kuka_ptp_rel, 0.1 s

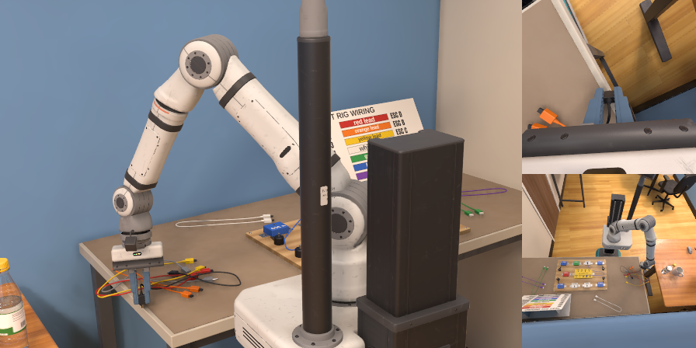R joints -41 38 114 15 34 47, 388 327 845, -17 5 -98, 32 95 -1, 14. Torso joints 514. Base. Camera -1044 737 1576, 85 -43 -29, -46 -89 -3

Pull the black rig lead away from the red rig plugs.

PTP_REL {A1 0.78, A2 -0.66, A3 1.64, A4 5.60, A5 -1.91, A6 -6.90}
GRIP(0.1)
